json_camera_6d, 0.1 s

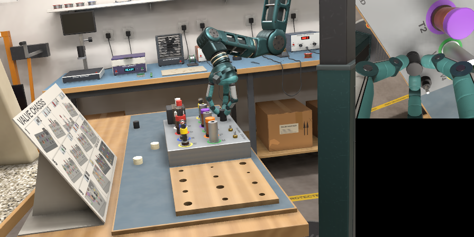R 153 -30 1394, 1 96 28, -65 -21 73, 22, tips 0 -19 153, 17 10 153, -17 10 153. Base. Camera 452, -10 -96 -26
{"arm": {"position": [0.153, -0.030, 1.394], "rotation": [-0.762, 0.191, -0.618, -0.647, -0.206, 0.734], "gripper": 0.022, "thumb": [0.000, -0.019, 0.153], "index": [0.017, 0.010, 0.153], "middle": [-0.017, 0.010, 0.153]}, "base": [0.000, 0.000, 0.000]}

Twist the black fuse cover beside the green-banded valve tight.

{"arm": {"position": [0.154, -0.030, 1.394], "rotation": [-0.947, 0.111, -0.302, -0.321, -0.267, 0.909], "gripper": 0.005, "thumb": [0.000, -0.015, 0.151], "index": [0.014, 0.008, 0.151], "middle": [-0.012, 0.007, 0.151]}, "base": [0.000, 0.000, 0.000]}
